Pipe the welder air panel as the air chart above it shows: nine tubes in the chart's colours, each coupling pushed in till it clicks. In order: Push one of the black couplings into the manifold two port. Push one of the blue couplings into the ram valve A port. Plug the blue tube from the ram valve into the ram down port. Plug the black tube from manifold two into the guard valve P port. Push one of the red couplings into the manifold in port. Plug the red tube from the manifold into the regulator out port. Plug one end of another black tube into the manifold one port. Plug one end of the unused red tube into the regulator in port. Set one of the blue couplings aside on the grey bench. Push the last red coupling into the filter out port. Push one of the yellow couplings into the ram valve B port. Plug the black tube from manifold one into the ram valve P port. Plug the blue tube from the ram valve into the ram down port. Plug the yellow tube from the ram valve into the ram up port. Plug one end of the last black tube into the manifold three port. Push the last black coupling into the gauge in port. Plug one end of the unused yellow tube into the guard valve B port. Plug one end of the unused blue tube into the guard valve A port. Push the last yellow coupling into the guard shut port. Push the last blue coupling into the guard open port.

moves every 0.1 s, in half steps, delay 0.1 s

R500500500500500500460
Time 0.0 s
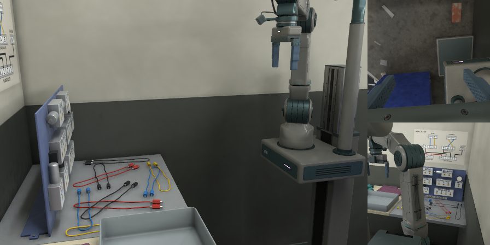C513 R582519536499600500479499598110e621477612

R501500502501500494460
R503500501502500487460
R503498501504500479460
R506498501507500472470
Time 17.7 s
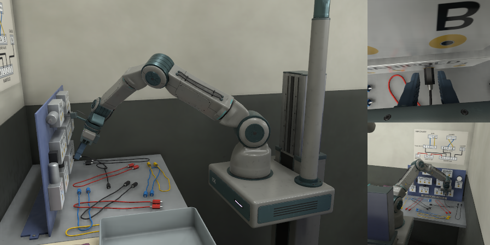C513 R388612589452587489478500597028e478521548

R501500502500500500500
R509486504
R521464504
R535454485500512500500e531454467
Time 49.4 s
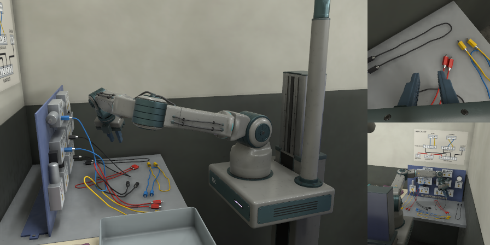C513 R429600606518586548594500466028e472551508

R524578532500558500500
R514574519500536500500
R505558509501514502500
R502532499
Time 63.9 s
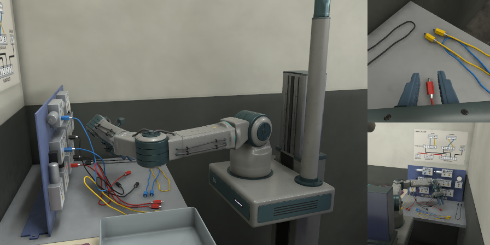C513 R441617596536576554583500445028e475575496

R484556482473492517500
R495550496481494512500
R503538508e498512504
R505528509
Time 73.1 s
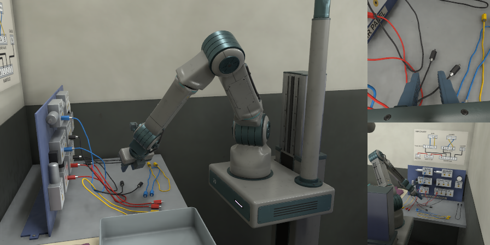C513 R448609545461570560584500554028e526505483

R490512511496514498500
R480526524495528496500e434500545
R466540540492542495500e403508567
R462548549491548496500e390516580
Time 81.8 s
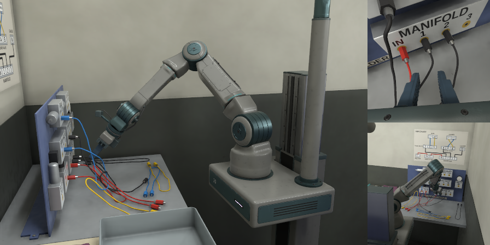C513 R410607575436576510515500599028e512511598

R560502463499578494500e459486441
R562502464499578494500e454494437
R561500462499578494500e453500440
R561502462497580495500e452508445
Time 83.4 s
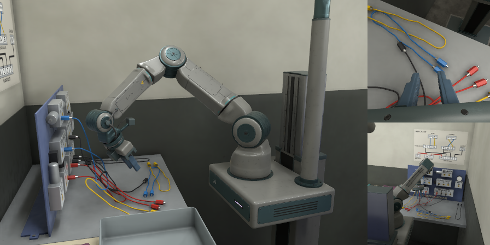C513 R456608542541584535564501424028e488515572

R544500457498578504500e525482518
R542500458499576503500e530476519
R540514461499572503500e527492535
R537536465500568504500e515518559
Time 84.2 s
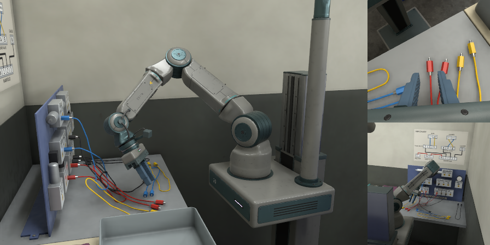C513 R471617528549587489478500402028e494518586

R500502500
R500500500
R500502500
R509514499500502500500
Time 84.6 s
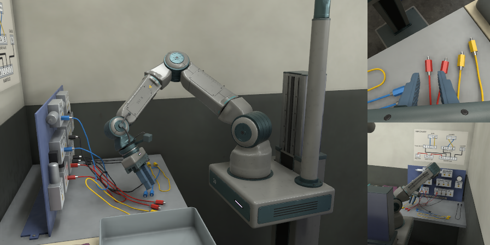C513 R471619527549587489478500403028e493520587

R520534497501502502500
R526550496
R527556495501502502500
R521548496
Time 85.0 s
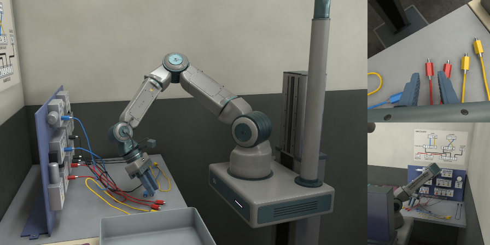C513 R474625527548587489477500403028e491522588

R511536498
R504520500
R502508499
hold
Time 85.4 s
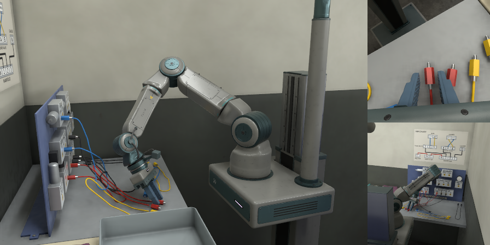C513 R477633526548587488476500403028e489526587

hold
R500500500500500500472
hold
hold
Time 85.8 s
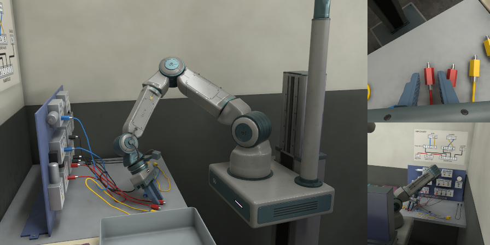C513 R477634526547587488476500403026e489526587

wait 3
R500498500
R498480501500498500500
R497456499498494501500
R493452497494472501500
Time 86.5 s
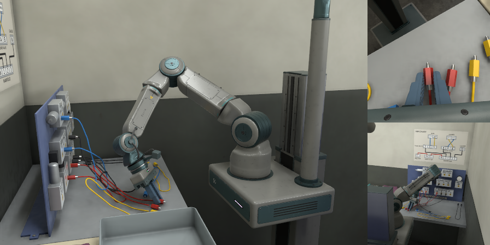C513 R477632526548587489477500403014e489525587

R485462495489444502500e488506488
R479476492488426500500e473520479
R478484490487422501500e470524474
R479486489487422498500e470524474
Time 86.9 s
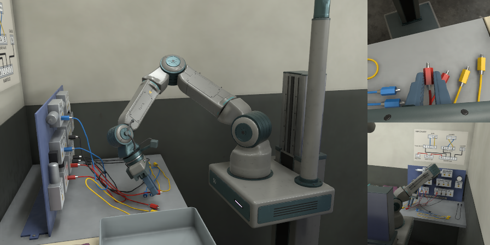C513 R474624526549587500512494401014e488524585

R479486492488422496500
R477488493489422493500
R477488493488422491500
R479488492489422490500
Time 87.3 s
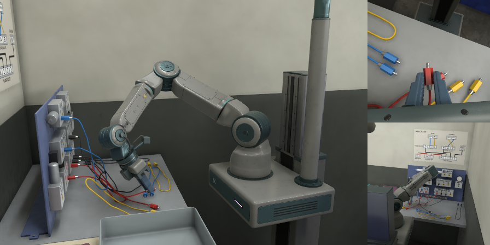C513 R469621524545587520564484425014e482529579

R478488490492422491500e479514466
R478486490495420489500e479516466
R477486493497420488500e482514467
R477488493499422487500
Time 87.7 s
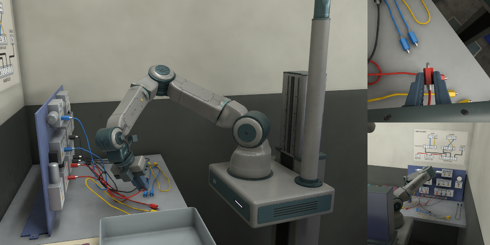C513 R464618522535585539593474473014e477532572

R479488492500422486500
R478488490503422486500e500474455
R476486491504422488500e505468459
R476484491507422489500e504478472
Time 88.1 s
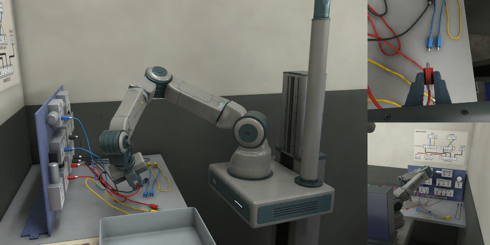C513 R459615520516582554589464528014e475531564

R477486493508422490500e504486483
R476488491509420492500e505486490
R478486490512420493500e509482495
R476486491513422494500e512480500
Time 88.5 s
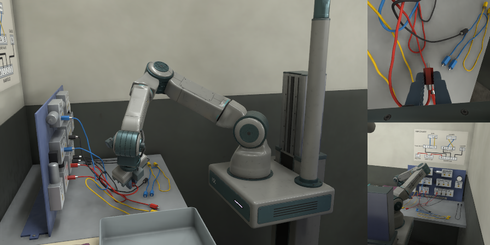C513 R454612518488578561556455569014e476527560

R475488490512422497500e515476509
R470488490512422500500e519476519
R464486487513422502500e523476526
R442488482510438501500e514488522
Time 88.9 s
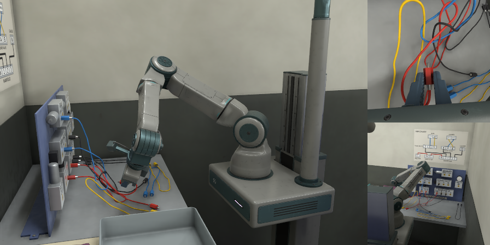C513 R448609516456573552509446584014e479523561

R415492477506462501500e499504510
R398498476503482501500e486520497
R395502475501492502500e479528485
R405504491e481528488
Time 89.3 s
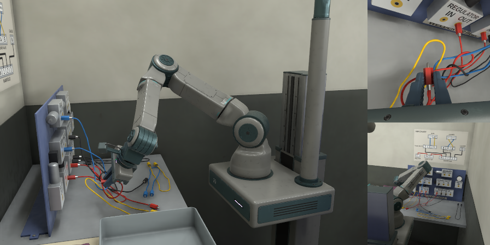C513 R432608512441570539482441579014e480523564

R417508511e488524503
R443514537e495520522
R467516558e505508539
R482516563e511502540
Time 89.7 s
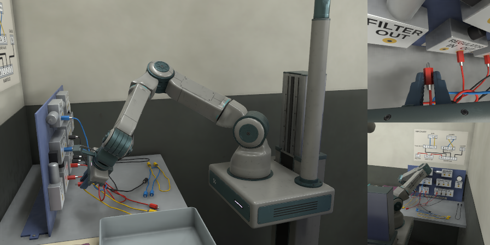C513 R415609513440570539481441578014e477528564

R488514557e511502538
R492510536
hold
hold
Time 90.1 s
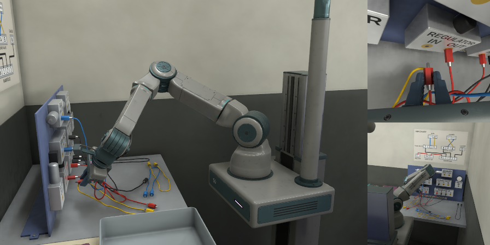C513 R412612525440570539482441579014e479528572

hold
hold
hold
hold
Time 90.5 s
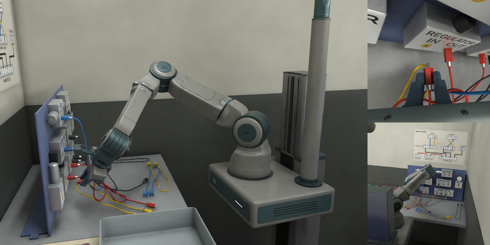C513 R412612525440570539482441579014e479528572

hold
hold
hold
hold
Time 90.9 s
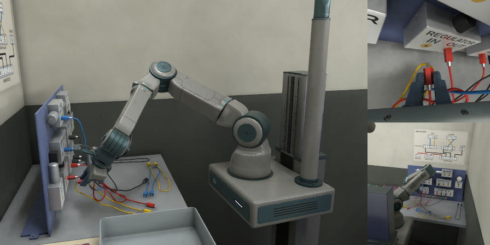C513 R412612525440570539482441579014e479528572

R483500496500498500500
R467502492
R464502492500498500500
R470500493
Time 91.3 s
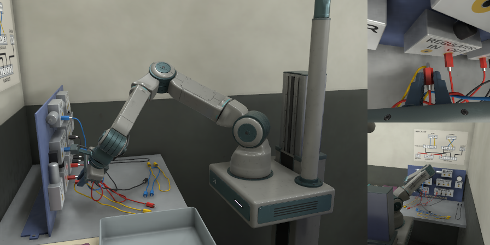C513 R408612524440570538481441579014e478529571

R472498493e492514495
R475500494e491516496
R472502493
R470502493499498503500
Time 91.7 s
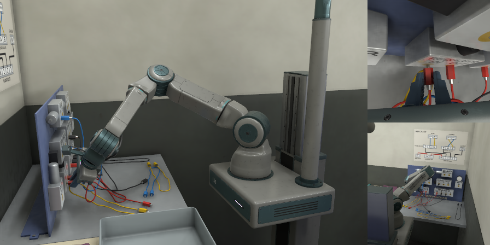C513 R404612523440570538481441578014e477532569

R474502495
R479502496
R487502498
R496502500
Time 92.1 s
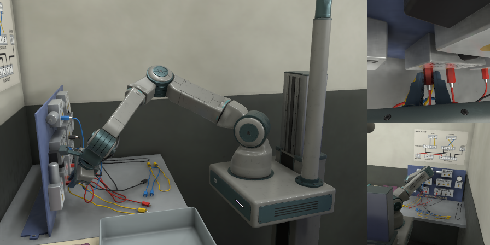C513 R402612523441571539481441578014e476533568

R498502501
R501500502
hold
hold
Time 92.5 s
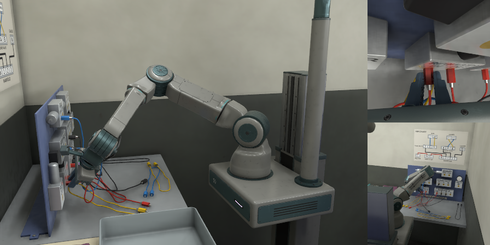C513 R402612523439570538481441578014e476532569

hold
hold
R503500501500500500514
hold
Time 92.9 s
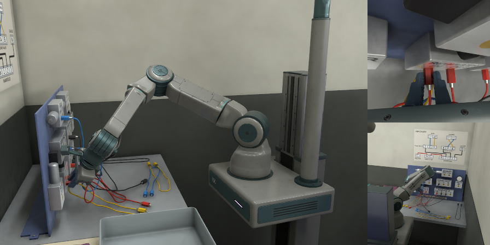C513 R402612523439570538481441578014e476532569

hold
R500500500
R503498501
R522488505
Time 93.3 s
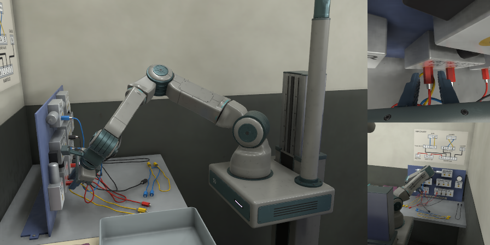C513 R403612523439570538481441578028e477531569

R544478510500504500500e519476516
R566474516497524499500e517474508
R579478517493546497500e510478494
R578484515491564496500e499490479
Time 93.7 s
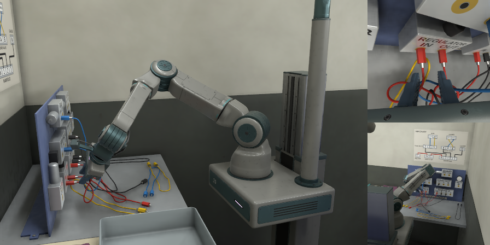C513 R413608525444571543490443581028e480527571

R572494514489574497500e489504474
R567498513488580500500e487510475
R566500511489580502500e488510481
R566498511490580504500e500490477
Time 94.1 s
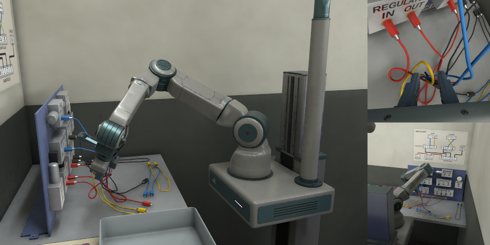C513 R428607528472575559534450580028e479527567

R567498513491580505500e507478481
R566496511493580507500e508486497
R566498511493580507500
R564500512493580507500
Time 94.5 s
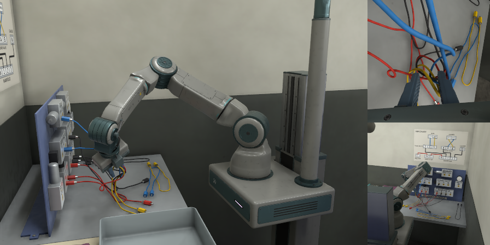C513 R442606531504579561576458550028e479524564

R563500511495580510500
R555498509497580511500e517490532
R549498507499580510500e518490533
R541498505500580512500e522486531
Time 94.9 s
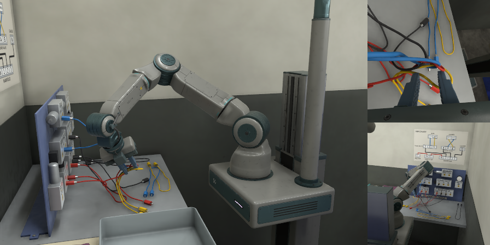C513 R454606533531582548594465500028e482521569

R533496503502578511500e523486533
R527498502504578510500e520492537
R520498502505580509500e523490533
R514498500507580507500e525484525
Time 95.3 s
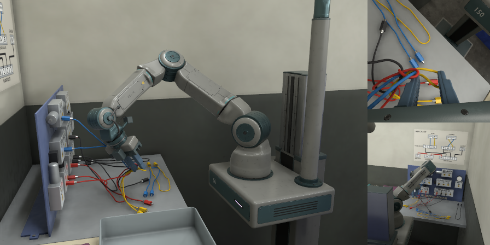C513 R461605533546585527580474447028e487519576

R510498496509578506500e523482519
R505498497510578505500e524482516
R503502498511580503500
R503502498510582501497e523498533
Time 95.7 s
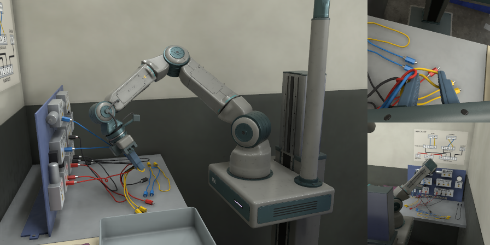C513 R461604532549587505540483410029e492515579

R508504497511584498509e520522563
R511506498508588497500e525538586
R507504500505590497500e531544592
R495496496507586496500e533536576
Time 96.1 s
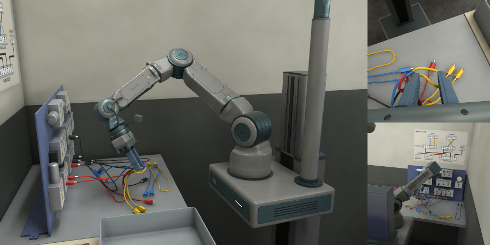C513 R461604532546587485483492402028e496518589

R493500493507582493500e532530563
R494516494507576493500e525530552
R495536496506568491500e518530541
R497550495503544493500e505526523
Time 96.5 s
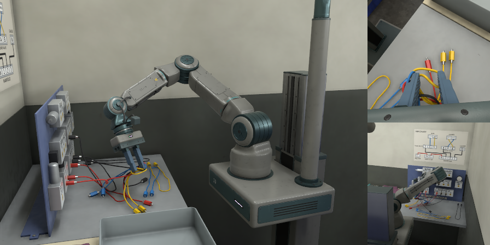C513 R460606531535587465432498427028e502524603

R499552498502518499500e492524510
R499534498e492514503
R500512500500500500500
hold
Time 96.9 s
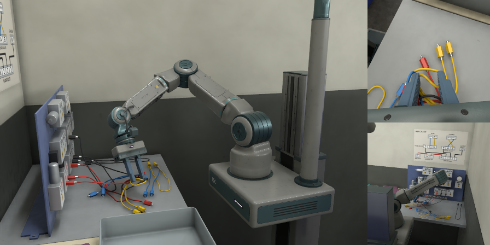C513 R459615530531587461422500437028e502529606

hold
hold
hold
hold
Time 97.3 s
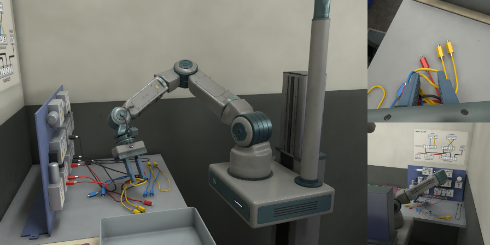C513 R459615530531587461422500437028e502529606

R509504480500508500500
R518512461500516500500
R525534456500514500500
R525552468499508498500
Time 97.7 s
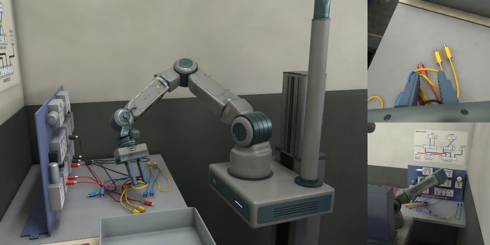C513 R462617525528587460418500442028e502528605

R521546496
R515526524500502500500
R507508534
R498500527
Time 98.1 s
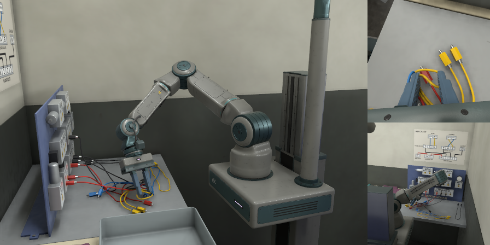C513 R465625526528587459417500444028e501530605

R496498512
R498498504
hold
hold
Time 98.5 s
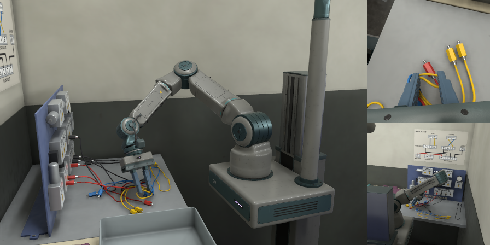C513 R465624528528587459417500444028e503530607

hold
hold
hold
R495484508
